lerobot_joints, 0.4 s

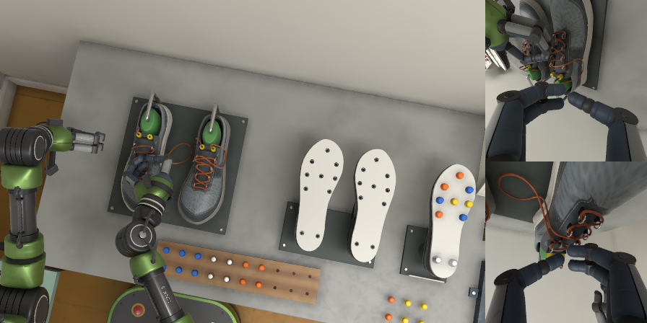R joints -37 8 84 -57 -52 -52, 623 87 122, 67 46 -59, -61 79 -8, 3, tips 0 -11 130, 12 10 130, -12 9 130. L joints 6 20 94 0 -94 -98, 641 191 187, 24 -62 -75, 23 79 -57, 3, tips 0 11 130, 12 -9 130, -12 -9 131. Torso joints 674. Base. Camera 489 -206 1452, 13 4 -99, 19 -98 -1
{"right_j1.pos": -36.8, "right_j2.pos": 8.3, "right_j3.pos": 84.4, "right_j4.pos": -57.3, "right_j5.pos": -52.4, "right_j6.pos": -51.8, "right_grip.pos": 3, "right_thumb_x.pos": 0.0, "right_thumb_y.pos": -11.0, "right_thumb_z.pos": 129.9, "right_index_x.pos": 11.5, "right_index_y.pos": 9.8, "right_index_z.pos": 130.3, "right_middle_x.pos": -11.5, "right_middle_y.pos": 9.3, "right_middle_z.pos": 130.5, "left_j1.pos": 6.0, "left_j2.pos": 19.7, "left_j3.pos": 93.6, "left_j4.pos": 0.0, "left_j5.pos": -93.7, "left_j6.pos": -97.8, "left_grip.pos": 3, "left_thumb_x.pos": 0.0, "left_thumb_y.pos": 11.1, "left_thumb_z.pos": 129.8, "left_index_x.pos": 11.5, "left_index_y.pos": -9.2, "left_index_z.pos": 130.3, "left_middle_x.pos": -11.5, "left_middle_y.pos": -9.5, "left_middle_z.pos": 130.8, "t1.pos": 673.7, "forward.pos": 0.0, "left.pos": 0.0, "turn_left.pos": 0.0}

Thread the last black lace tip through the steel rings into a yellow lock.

{"right_j1.pos": -37.0, "right_j2.pos": 9.3, "right_j3.pos": 83.0, "right_j4.pos": -58.4, "right_j5.pos": -52.4, "right_j6.pos": -54.0, "right_grip.pos": 3, "right_thumb_x.pos": 0.0, "right_thumb_y.pos": -11.1, "right_thumb_z.pos": 130.1, "right_index_x.pos": 11.5, "right_index_y.pos": 9.6, "right_index_z.pos": 130.4, "right_middle_x.pos": -11.5, "right_middle_y.pos": 9.4, "right_middle_z.pos": 130.4, "left_j1.pos": 6.0, "left_j2.pos": 19.7, "left_j3.pos": 93.6, "left_j4.pos": 0.0, "left_j5.pos": -93.7, "left_j6.pos": -97.8, "left_grip.pos": 3, "left_thumb_x.pos": 0.0, "left_thumb_y.pos": 11.0, "left_thumb_z.pos": 129.9, "left_index_x.pos": 11.5, "left_index_y.pos": -9.9, "left_index_z.pos": 130.5, "left_middle_x.pos": -11.5, "left_middle_y.pos": -8.9, "left_middle_z.pos": 130.8, "t1.pos": 673.7, "forward.pos": 0.0, "left.pos": 0.0, "turn_left.pos": 0.0}
